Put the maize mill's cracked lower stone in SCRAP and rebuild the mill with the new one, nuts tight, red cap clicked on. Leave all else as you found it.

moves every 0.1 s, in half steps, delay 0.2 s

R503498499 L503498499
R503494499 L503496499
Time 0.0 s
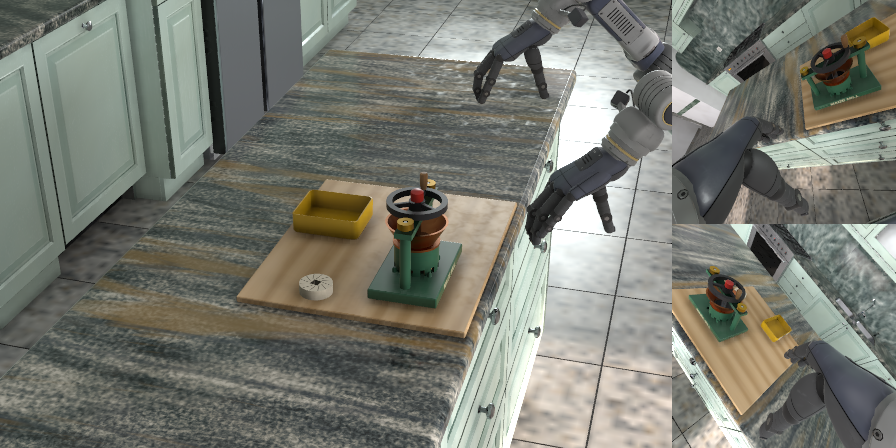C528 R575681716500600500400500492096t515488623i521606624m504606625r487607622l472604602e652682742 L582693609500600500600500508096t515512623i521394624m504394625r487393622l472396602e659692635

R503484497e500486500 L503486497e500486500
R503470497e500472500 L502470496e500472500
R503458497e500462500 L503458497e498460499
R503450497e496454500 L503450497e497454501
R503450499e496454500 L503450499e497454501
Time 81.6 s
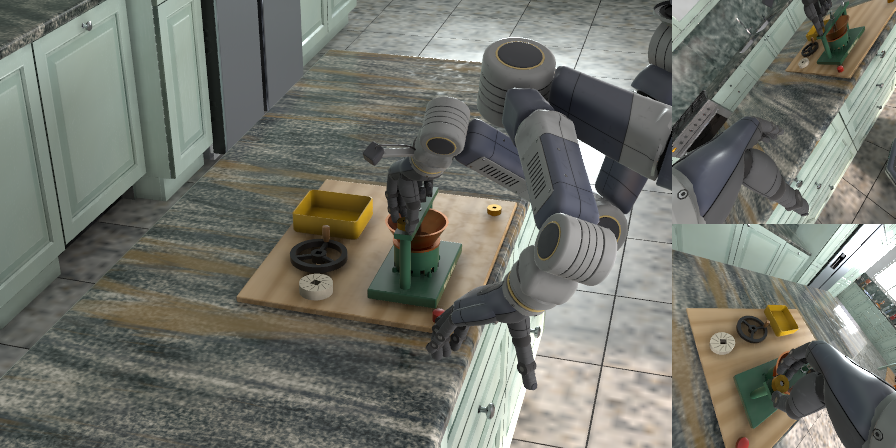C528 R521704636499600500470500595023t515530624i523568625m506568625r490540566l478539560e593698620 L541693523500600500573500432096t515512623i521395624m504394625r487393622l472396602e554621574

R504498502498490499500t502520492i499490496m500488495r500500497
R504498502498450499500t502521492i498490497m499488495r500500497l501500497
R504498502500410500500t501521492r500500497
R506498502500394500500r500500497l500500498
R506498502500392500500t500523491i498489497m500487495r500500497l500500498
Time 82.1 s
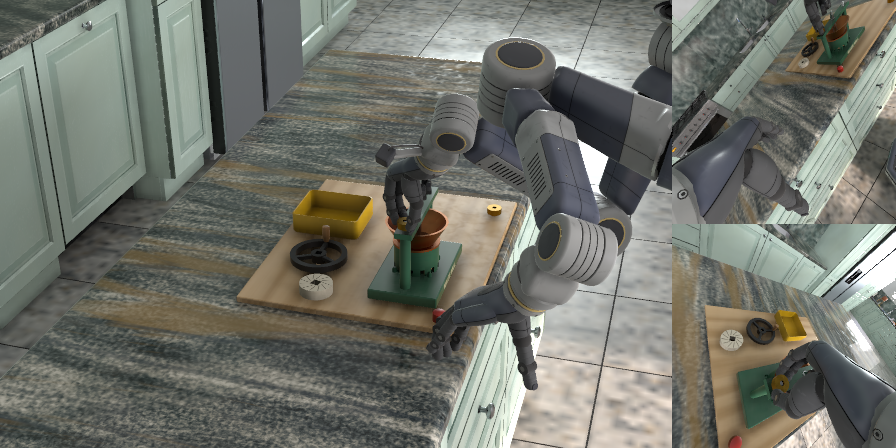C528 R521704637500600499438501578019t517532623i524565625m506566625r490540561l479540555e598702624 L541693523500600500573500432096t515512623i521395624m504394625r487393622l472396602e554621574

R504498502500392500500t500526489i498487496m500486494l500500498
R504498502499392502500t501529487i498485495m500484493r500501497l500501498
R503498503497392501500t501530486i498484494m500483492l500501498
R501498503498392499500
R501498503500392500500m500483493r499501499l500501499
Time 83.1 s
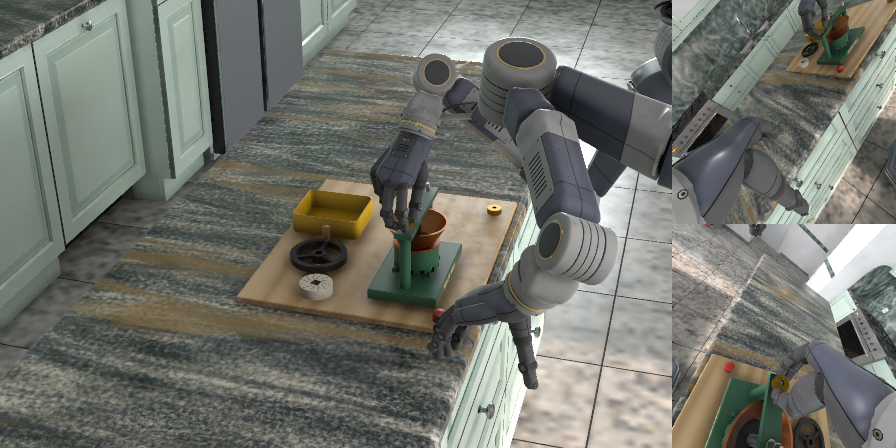C528 R521704638501600500456501410020t517531623i524566625m506566625r490541557l478541552e587697642 L541693524500600500573500432096t515512623i521395624m504394625r487393622l472396602e554621574

R505498498500604500500
R505498498500608500500m500500499
R503500497500608500500m500499500
R502500496500608500500t500499500i500499500
R501500498502608501500m500499500
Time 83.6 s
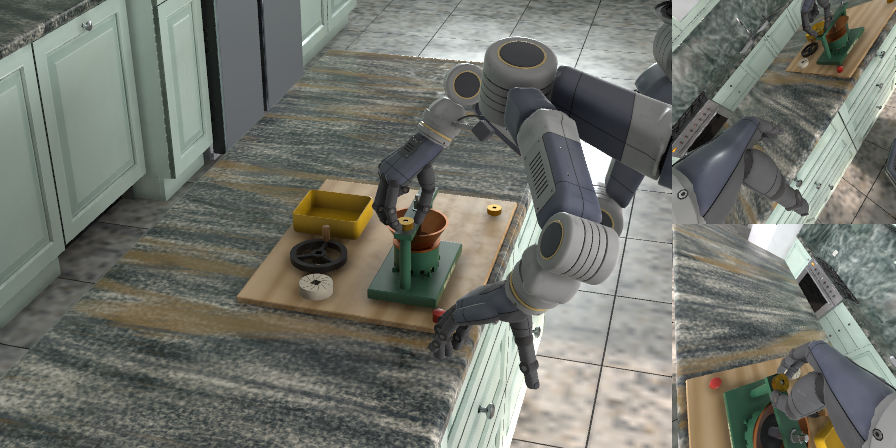C528 R522704637501600500403501476025t517529623i523569625m506569625r491540558l478540552e601704635 L542693523500600500573500432096t515512623i521395624m504394625r487393622l472396602e554621574

R501498498502608501500
R501498498500608500500t500499500i500499500
R501498498500608500500t498502501i501497501m501496501r499500509l501499507
R501500498500610500500t498502501i501502501
R500498500502588501500m500495500e458468450
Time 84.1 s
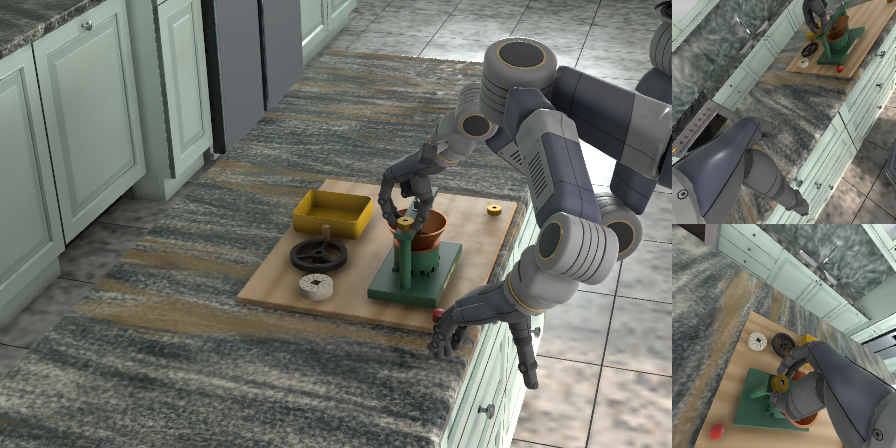C528 R522704637500600499430501571025t517528624i523568625m506568625r491540560l478540554e599703627 L541693523500600500573500432096t515512623i521395624m504394625r487393622l472396602e554621574

R502498501503506499500t500506498i499495499m500496498r500500501
R504500500501428498500t502520493i498487497m499490495r500500497l500500498
R507500503498398499500t502526490i498484496m499487494
R505498504498392499500t501521493i499490497m500488495r500500497l501500497
R505498504500392500500t501523491i499487496m500486494r500500497l501501498
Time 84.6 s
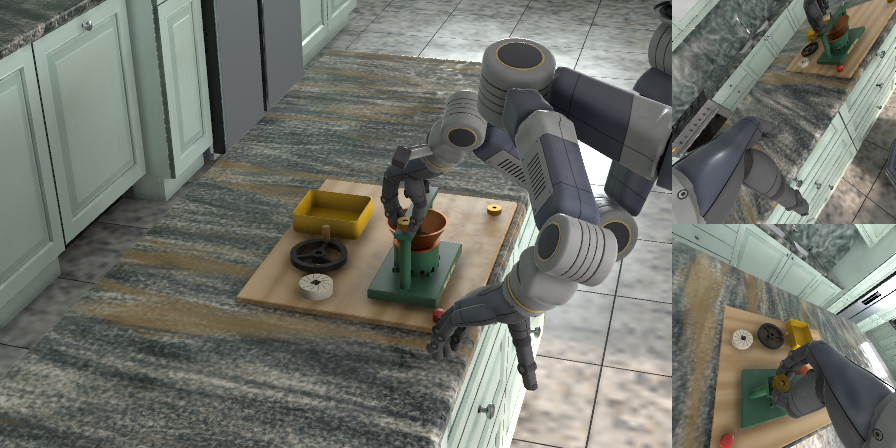C528 R522704636501600499423501564019t517532623i523565625m506566625r490540564l479539558e601703626 L541693523500600500573500432096t515512623i521395624m504394625r487393622l472396602e554621574

R503498503499392502500t501527489i498486495m500485493l501501498
R503498503499390502500t501528488i498485495m499484493r500500497l500500498
R503498503499390502500t501530487i497484495m499482493l500500498
R501498503498392499500t501529488m500483493r500501497l500500498
R500498504498392499500t500520493i498489497m500488496r500500498
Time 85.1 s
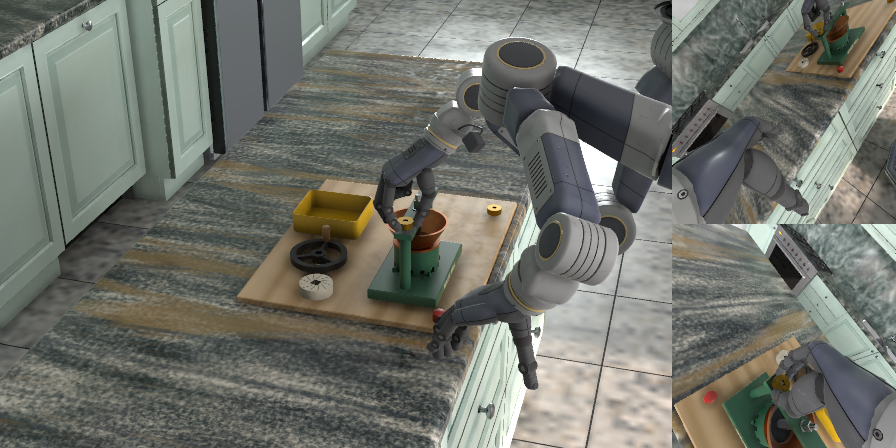C528 R522704637501600501406501466018t517532624i524564625m505565625r490540560l479540554e600704634 L541693523500600500573500432096t515512623i521395624m504394625r487393622l472396602e554621574

R500498504498390499500t500506498i500497499m500497499r500500501l500500501
R501498503497412501500t500499500i501501500m499501500
R502498501497492501500t500499500i501503500m500503500
R504498500500570500500t499498500i500503500m500504500
R505498498501604498500t499498500i500503500
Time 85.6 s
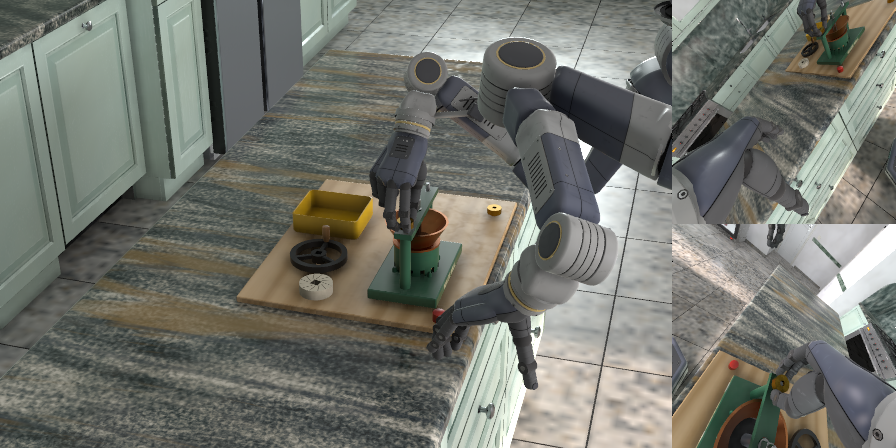C528 R521704638500600500450500413022t517529624i524566625m505567625r490540560l479540554e588697641 L541693524500600500573500432096t515512623i521395624m504394625r487393622l472396602e554621574

R505498498500608500500
R503500497500608500500
R501500498500608500500t500498500r500500502l500500501
R499500497500608500500t499497500l500500502
R499498497500608500500r500500502
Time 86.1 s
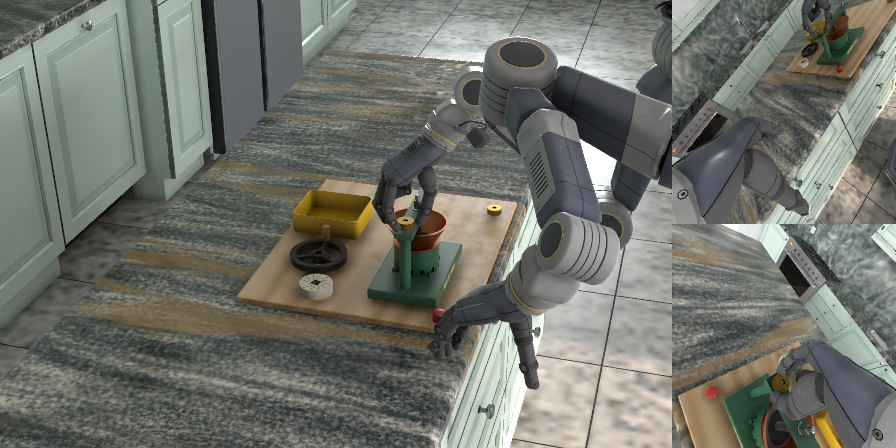C528 R522704637501600499400501497027t516527624i524569625m505570626r490540561l478540555e603705633 L542693523500600500573500432096t515512623i521395624m504394625r487393622l472396602e554621574

R502500496501608498500m501500500r500500502l500500502
R502500496503608499500t499504500i499495500m501495500r500500504l501499504
R501498498503608499500
R501498498500588500500i500495500m500494500e454468455
R503500499500508500500t500499500i500498499m500499499
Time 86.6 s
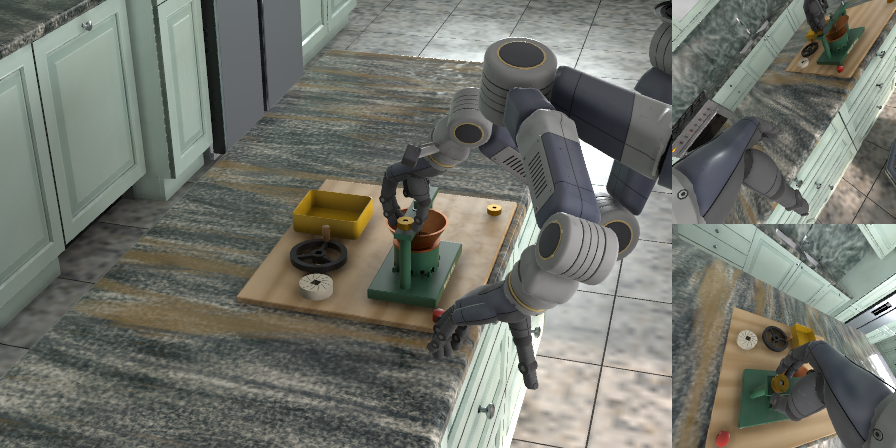C528 R522703637500600500446500584024t515528624i524567626m506566626r490540565l479539559e597701624 L541693523500600500573500432096t515512623i521395624m504394625r487393622l472396602e554621574

R504500500501428498500t502514496i499493498m500493497r500500499l500500498
R506500502500396500500t503527490i498486495m499486494r500500497
R506498502500390500500t504534485i497481493m499482492l501500497
R504498502500392500500r500500497l501500497
R502498501498392499500i497479492m500483492r500500497
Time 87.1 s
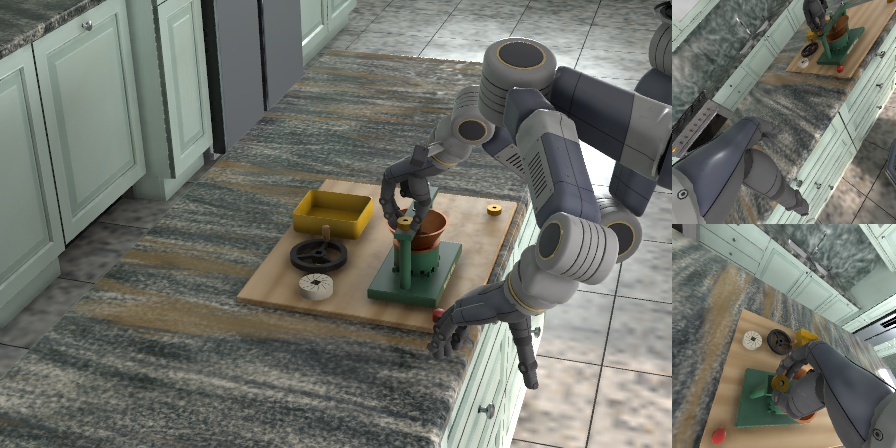C528 R522704637500600500411500546018t516532623i524566625m505564625r490540564l479539558e602705628 L542693524500600500573500432096t515512623i521395624m504394625r487393622l472396602e554621574

R504498502498390499500t502531487i497480493m500484493r500500497l500500498
R504498502499392502500t502529488i498481494m500485494r500500497l500500498
R504498502499392502500t501525490i498483495m500487495r500500497l500500498
R502498501500390500500t501517494i499489497m500491496r500500499
R502498501500390500500t500505499i498497499m500497499r500500501l500500501
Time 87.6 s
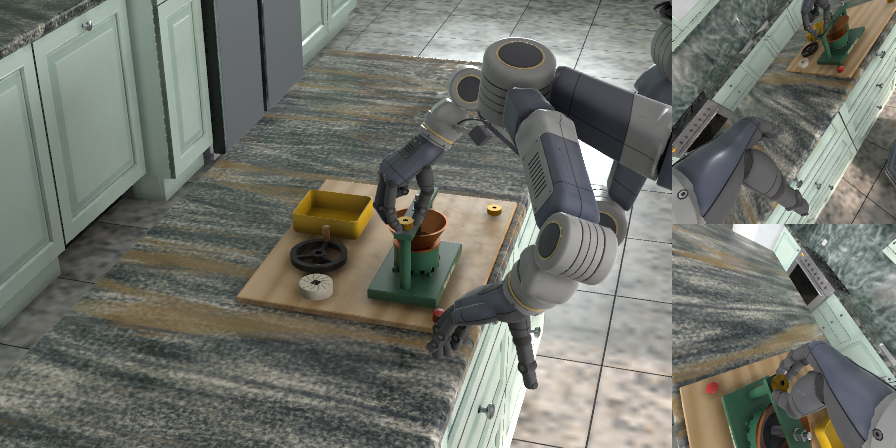C528 R521704637500600500415500447018t515531624i525565625m505563625r491540559l479539554e596703636 L541693524500600500573500432096t515512623i521395624m504394625r487393622l472396602e554621574

R502498501498412499500t500499500i499501500m500501500
R504498502498494499500t500498500i499503500m500502500
R504498500500572500500t500498500i500503500m500503500
R508498497502604501500t500497500i500504500m500504500
R506498496502610501500t501497500
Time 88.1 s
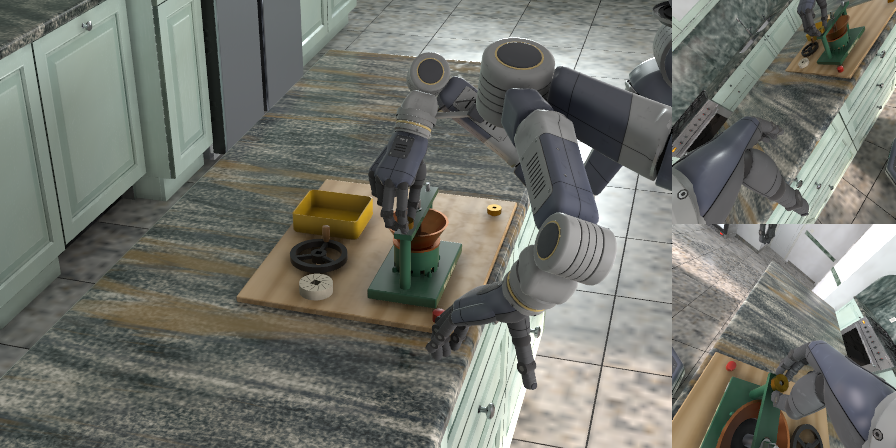C528 R521704638501600500435500424024t515528624i524568626m505566625r491540560l479539555e591700640 L541693524500600500573499432096t515512623i521395624m504394625r487393622l472396602e554621574

R503500499500608500500t500498500i500500499m500502499
R501500498500608500500
R499500497500608500500t500498500i500499500m500500499r500500501l500500501
R499498497500608500500m501500500r500500502l500500502
R502500496500608500500
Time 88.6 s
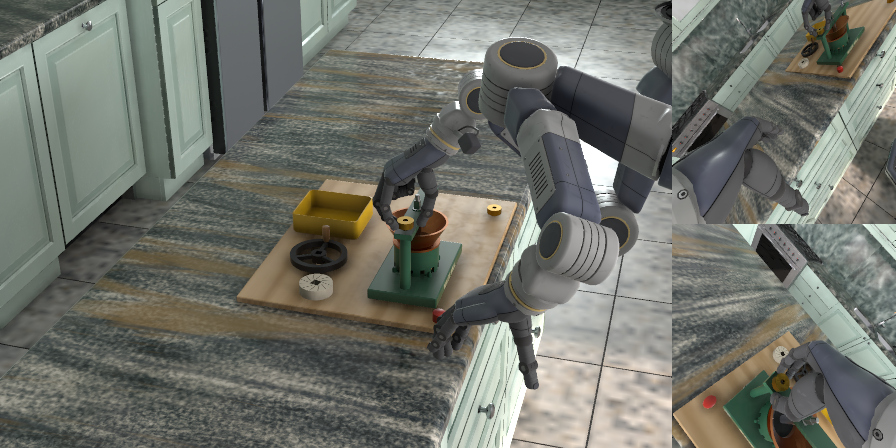C528 R522704637501600499402501518029t516525624i524569625m505570625r491540561l479539555e603705632 L541693523500600500573500432096t515512623i521395624m504394625r487393622l472396602e554621574

R502498496502608501500t499504501i500496500m501497501r499500505l500500504
R501498498503608499500t499504501i500495500m500496501
R499498497501598498500i500495500m500496500
R501498498501558498500t500501500i500499500m500499500e468474467
R504498500500518500500t501510497i499495499m500495498r500501499l501500499
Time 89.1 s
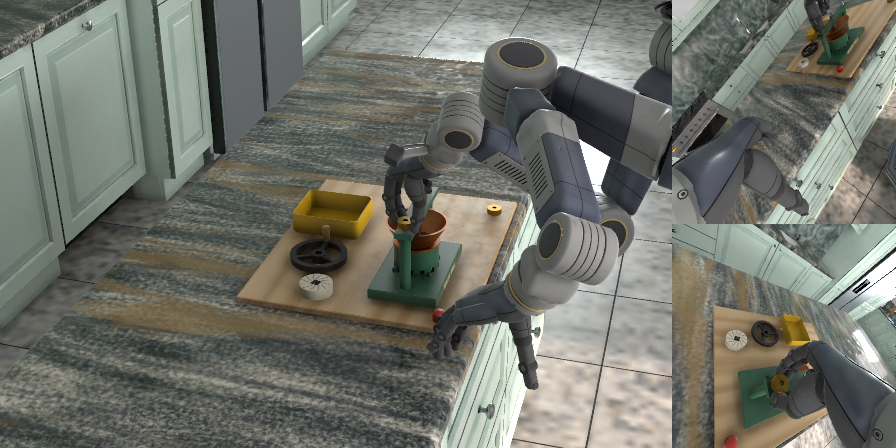C528 R521703637500600500462500593024t515528625i524566626m506567626r490540566l478539560e594699622 L541693523500600500573500432096t515512623i521395624m504394625r487393622l472396602e554621574

R506498500500502500500t502522492i498490496m500489495r500500497l501500497
Rt504531487i497484494m499484493
R504498502500490500500t503530487i497483494r500500497l501500497
R504498502498450499500t503531486i497482494m499485494r500500497l501500497
R504498502498410499500i497481493m500485493
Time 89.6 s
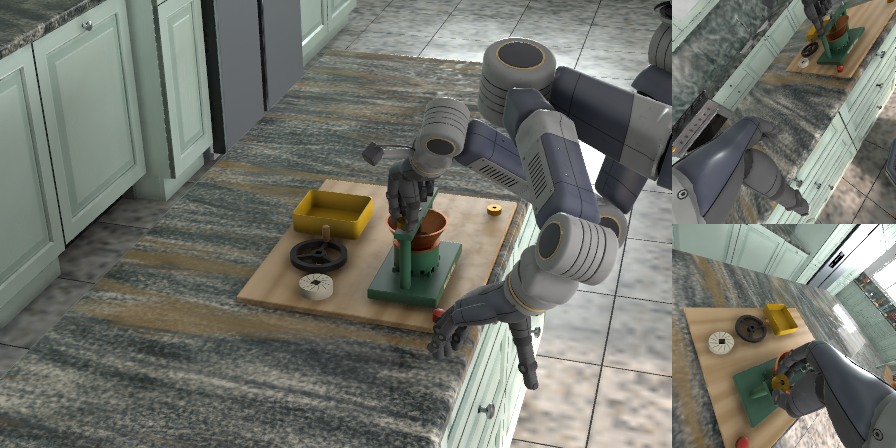C528 R521704636500600500467500594018t516532623i524566625m505565625r490540563l479539557e593699620 L541693523500600500573500432096t515512623i521395624m504394625r487393622l472396602e554621574

R506498502500394500500r500500497l500500498
R505498504499390502500t502528487i498483494m501486494r500501497l500500498
R503498503499390502500t500526489m500487495l500501498
R504498502500392500500t499525490i498485495m500489495r500501498l500501498
R502498501500392500500t499523491r500501498
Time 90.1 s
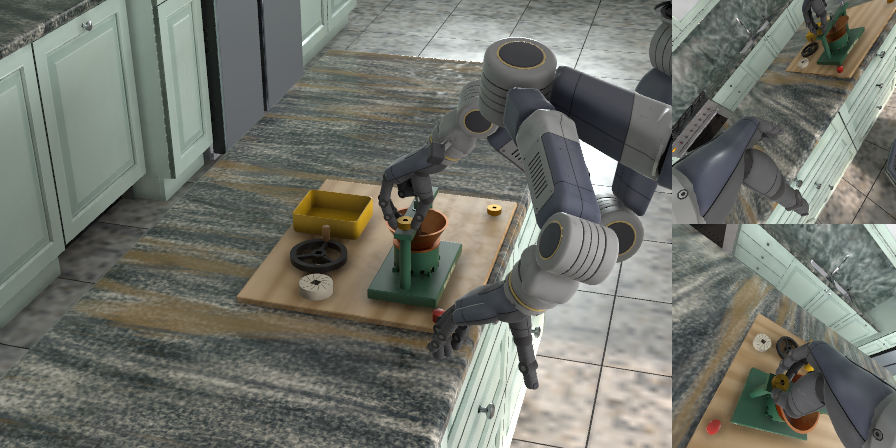C528 R522704637501600500404501527018t517532623i525565625m506564624r490540559l479540553e603705630 L541693523500600500573500432096t515512623i521395624m504394625r487393622l472396602e554621574

R501498503499392502500t499521492i497487496m501489496l500501499
R501498503497392501500t500520492i497488496m501490496r500501499
R501498503498392499500t500515495i498492498m500493498
R500498500500390500500t500504499i500497499m500498499
R502498501499412502500t500499500i500501500m499501500r500499500l500499500
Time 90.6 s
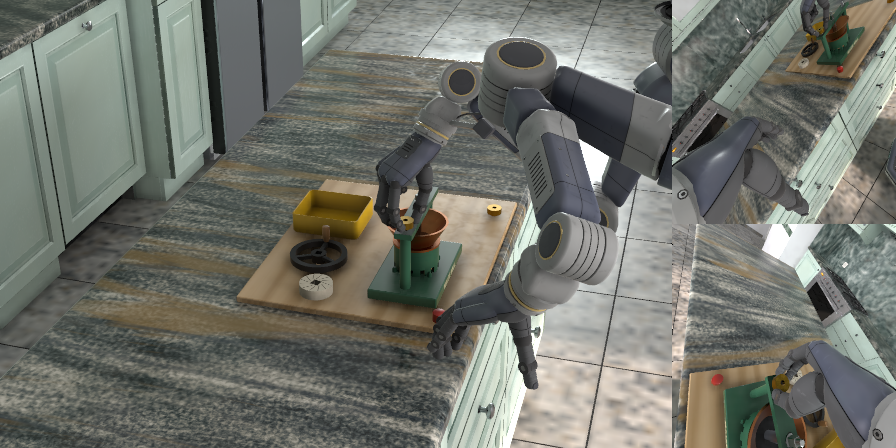C528 R522704638501600500428501431018t516532623i525565625m506565625r490542557l478541551e593700639 L541693523500600500573500432096t515512623i521395624m504394625r487393622l472396602e554621574

R502498501499494502500t500498500i500502500m500502500
R504498500500572500500t500497500i500503500m500503500
R506498496500604500500i500503500m500503500
R506498496500608500500t500498500m500501500
R503500499502608501500t500497500i500499500r500500502l501500501
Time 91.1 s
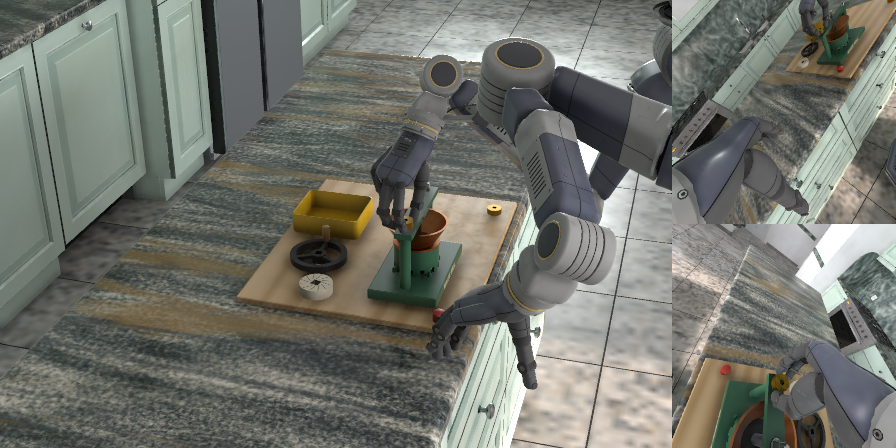C528 R522703637501600500421500439026t516528624i525569625m505568625r490541557l478540551e595702638 L542693524500600500573500432096t515512623i521395624m504394625r487393622l472396602e554621574

R501500498502608501500i500499500
R499500497500608500500l500500502
R499498497500608500500t499499500i499500500r500500502l500500503
R502500496500608500500t499499500m501501500r500500504l500500503
R502498496500608500500t499503500i499496500m501496500r500500507l501499506
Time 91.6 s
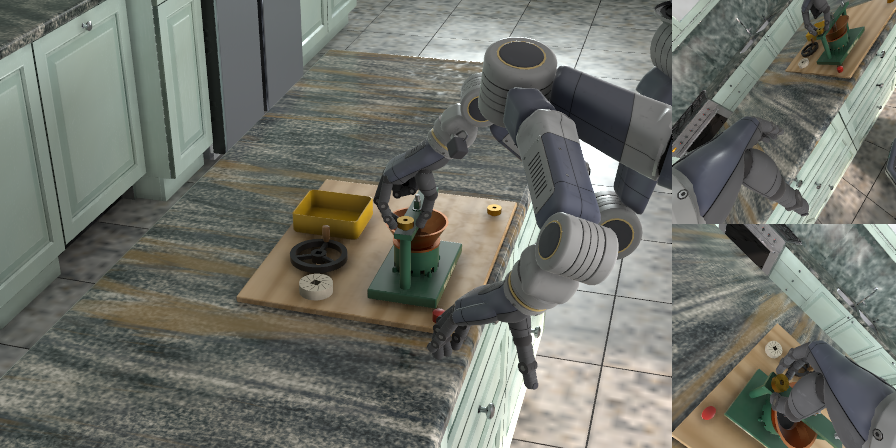C528 R522704637500600499407501537028t516525624i525569625m505568625r490540559l478540554e603705631 L541693523500600500573500432096t515512623i521395624m504394625r487393622l472396602e554621574

R502498496501608498500
R501498498503588499500i500496500e455468451
R503500499501508498500t500503501i500501500m500501500l500500501
R504500500499428497500
R506498502500396500500t500499500i499499500m500499500
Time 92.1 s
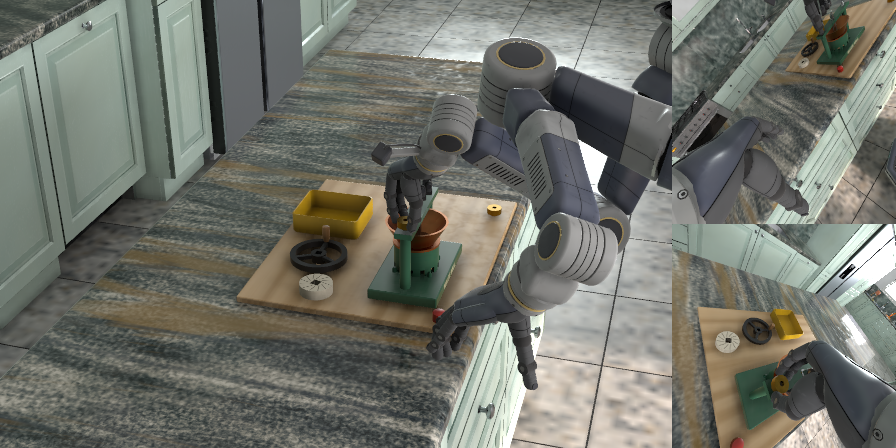C528 R521703637500600500453500589023t515528624i524566625m506567625r490540566l479539560e595700622 L541693523500600500573500432096t515512623i521395624m504394625r487393622l472396602e554621574

R506498502499392502500t501513496i499491498m500491497r500500498l500500499
R503500503499392502500t503527489i498484495m499485494r500500497l500500497
R502500501500390500500t504533485i497479493m499482492l501500497
R503498499500390500500m499485493r500500497
R503498499498392499500t504532485i497479492m500484493r500500497l501501497
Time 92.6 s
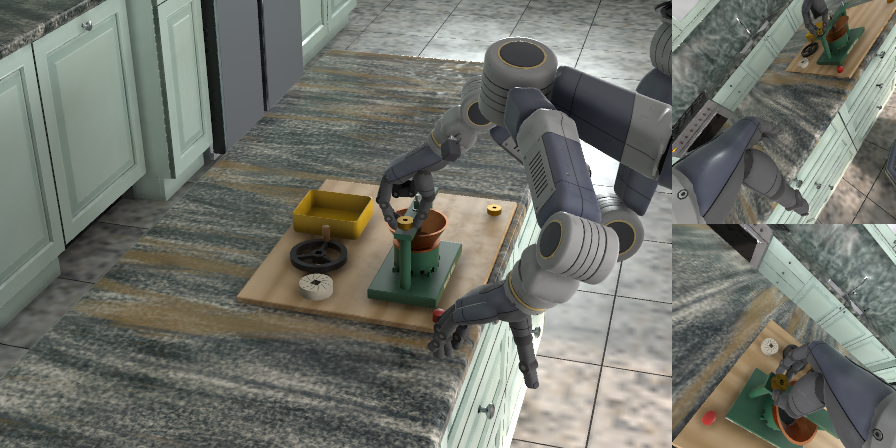C528 R522704637501600500400501507018t516532623i524566625m505564624r491540563l479539557e603705632 L541693524500600500573500432096t515512623i521395624m504394625r487393622l472396602e554621574

R503498499497392501500t503531486i497479493m500485494
R503498499499390502500t502522492i498485496m501490496l500500499
R503498499500390500500t501507498i499496499m500497499r500500501l500499501
R503498499500412500500t501499500i500501500m500501500
R504500500499494502500t501498500i500503500m499502500l500500502
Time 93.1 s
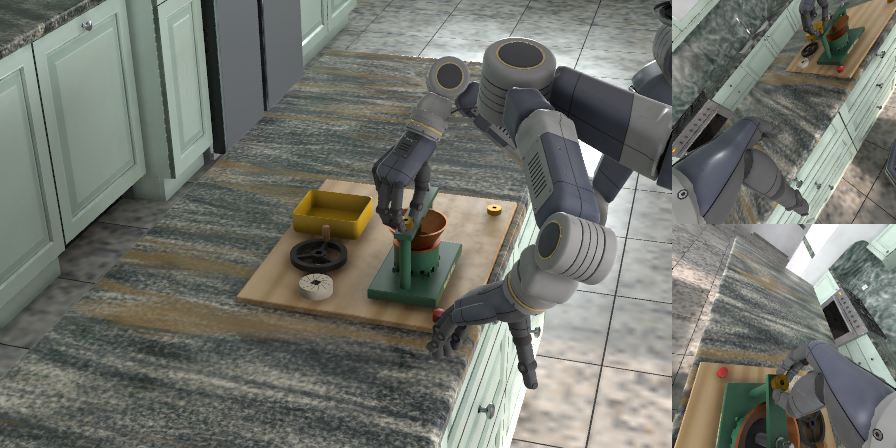C528 R521703638501600500444501417019t515532624i523566626m505564625r491540561l479539555e589698641 L541693524500600500573500432096t515512623i521395624m504394625r487393622l472396602e554621574

R505500498500572500500t500497500i500503500m500503500r500500501l500500501
R506498496500604500500i500503500m500503500
R505498498500610500500i500501500
R503498499502608501500m500501499
R499498497502608501500
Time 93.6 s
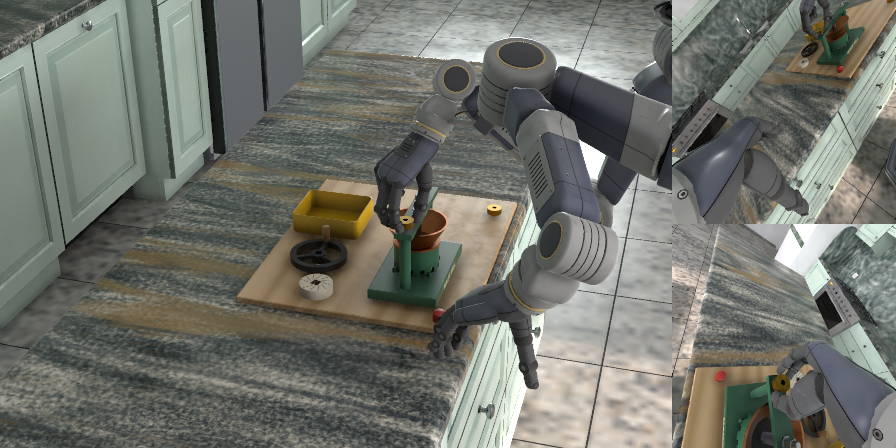C528 R522703637501600500410501457027t515528624i523571626m505569625r491540562l479539557e598703636 L542693523500600500573500432096t515512623i521395624m504394625r487393622l472396602e554621574

R499500497500608500500m500499499
R501498498500608500500t500497500m500499500r500500501l500500501
R501498498502608501500m501500501r500500502l500500502
R500498496502608501500t500503501i500494500m501498502r499500503l500500503
R500500496500608500500t500503501m501497501r499500503
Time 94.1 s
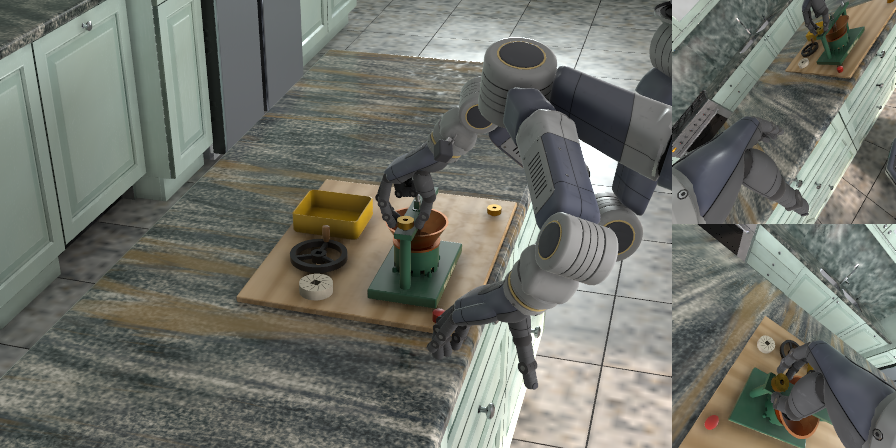C528 R522703637500600499417501556028t515526624i523570626m505568624r491540563l479539557e601704629 L541693523500600500573500432096t515512623i521395624m504394625r487393622l472396602e554621574

R501498498501598498500t500504500i500494499m501495500
R503498499503558499500t500503499i500497499m500498499e467474469
R503498499t501514496i499492498m500493497r500500498l500501498
R504498500500502500500t503525491i498488496m499488494r500500497l501500497
Rt504527489i498486495m499486494l501500497
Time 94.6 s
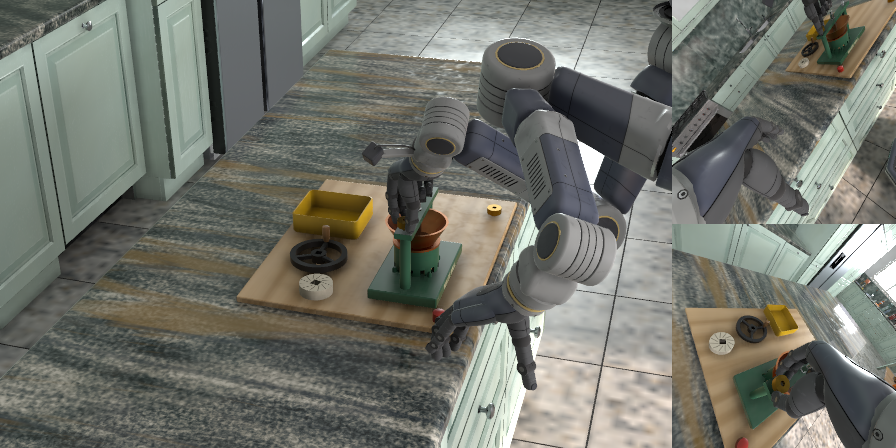C528 R521704637500600500470500595021t515530624i524565625m506567625r490540566l478539559e593698620 L541693523500600500573500432096t515512623i521395624m504394625r487393622l472396602e554621574

R504498502500490500500t503520493i498488496m500489496r500500497l501501497
R504498502498450499500t502518493i498489496m500490496r500500497l501501497
R504498502498410499500t501514495i498491497m501493497
R504498502500394500500t500511497i498493498m501495498r500500497l500500498
R504498502500392500500t500510497l500500498
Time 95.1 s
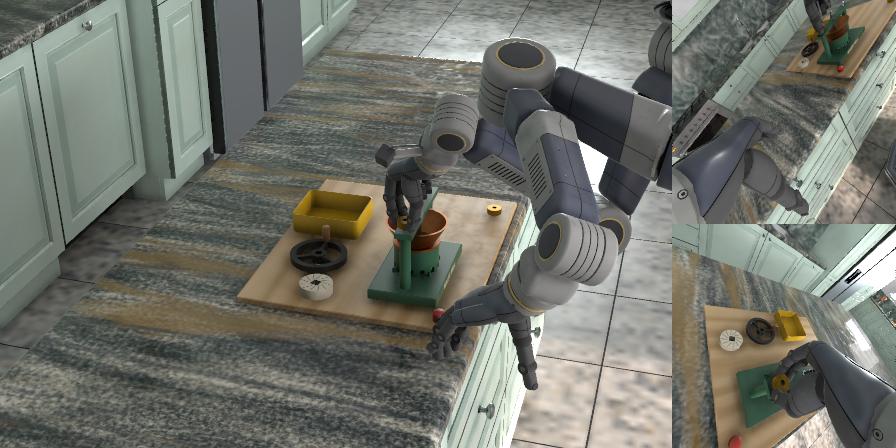C528 R521704637501600499438501578019t516531624i524565625m505565625r490540561l479540555e598702624 L541693523500600500573500432096t515512623i521395624m504394625r487393622l472396602e554621574

R504498502499392502500t499512496i498492498r500501497l500500498
R504498502499392502500t499513496m500494498l500501498
R504498502500392500500
R504498502498390499500r500501499
R501498503498390499500
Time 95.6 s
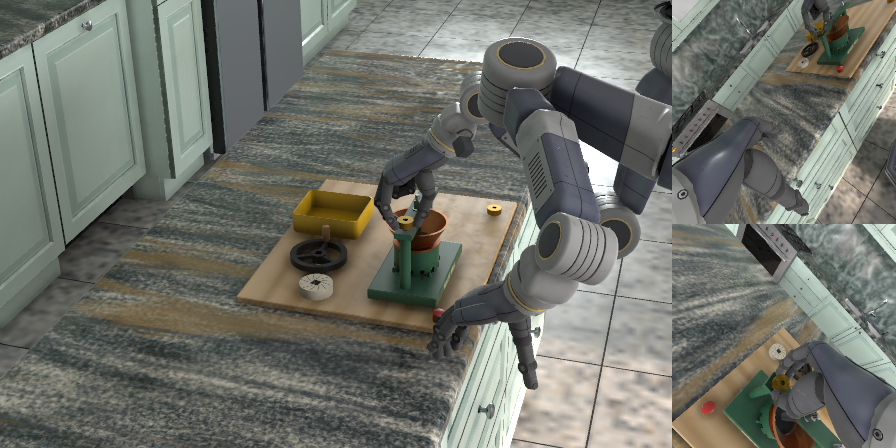C528 R522704637501600501401501487019t515531624i524566625m506566625r490541557l478541552e602705633 L541693523500600500573500432096t515512623i521395624m504394625r487393622l472396602e554621574

R501498503497392501500t500508498i499494499m500495499
R502498501498392499500t500503500i500498500m500499500
R502498501498412499500t500499500i500501500m500501500r500499500
R502498501500492500500t500498500i500503500m500503500
R504498500500572500500t500497500i500504500m500504500
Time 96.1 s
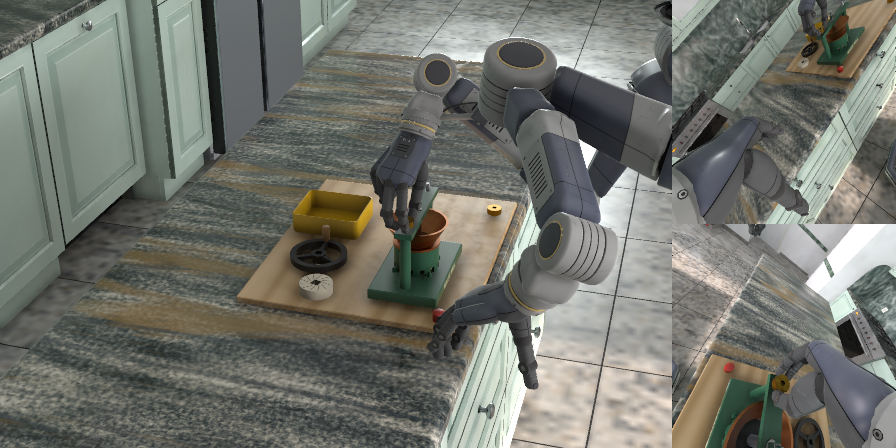C528 R521703637500600500456500410021t515530624i524566626m506566625r490541557l478541551e587697642 L541693524500600500573500432096t515512623i521395624m504394625r487393622l472396602e554621574

R507498499500604500500t500498500
R505498498500608500500t500498500m500501500r500500501l500500501
R502498496500608500500t500497500r500500504l501498502
R501500498500608500500i499500500r500499504l500498505
R501500498502608501500
